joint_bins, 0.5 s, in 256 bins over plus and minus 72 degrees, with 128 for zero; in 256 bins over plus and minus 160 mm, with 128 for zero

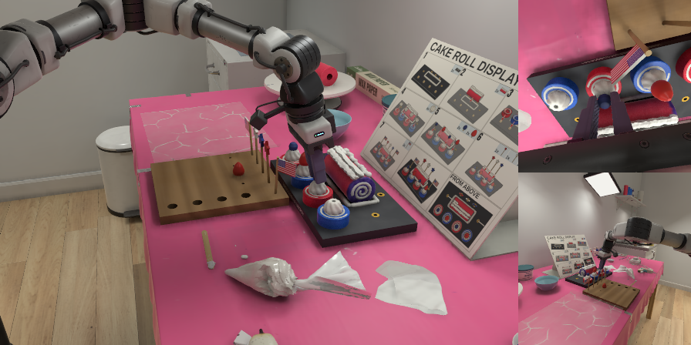R joints -49 101 99 104 -89 -71 -55, 788 -18 840, 21 -1 -98, 2 100 0, 18. Torso joints 581. Base. Camera 455 -801 1280, 24 86 -46, 96 -28 -1

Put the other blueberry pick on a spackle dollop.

128 128 128 128 129 128 128 74 128 128 128 128
